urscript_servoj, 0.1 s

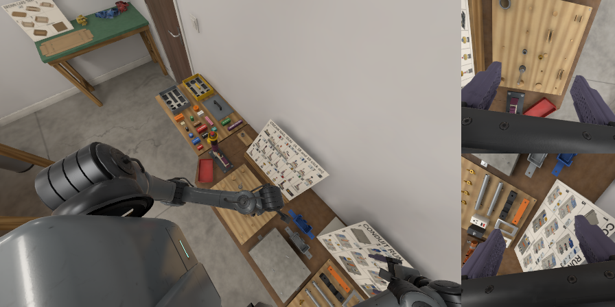R joints 19 10 9 93 16 -114 21, 511 -392 389, 0 0 -100, 74 67 0, 94. L joints 3 5 -44 113 16 -112 120, 337 27 345, 0 0 -100, -100 -2 0, 94. Torso joints 746. Base. Camera 195 48 1054, 24 33 -91, 81 -59 0
servoj([0.3363, 0.1781, 0.1632, 1.6163, 0.2841, -1.9934, 0.3598]) # right
rq_move(0) # right
servoj([0.0522, 0.0956, -0.7632, 1.9774, 0.2762, -1.9614, 2.1005]) # left
rq_move(0) # left
set_torso([0.746])
set_base([0.000, 0.000, 0.0000])

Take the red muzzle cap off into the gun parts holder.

servoj([0.3354, 0.1770, 0.1625, 1.6170, 0.2846, -1.9933, 0.3605]) # right
servoj([0.0349, 0.1132, -0.7348, 2.0001, 0.2773, -1.9629, 2.0718]) # left
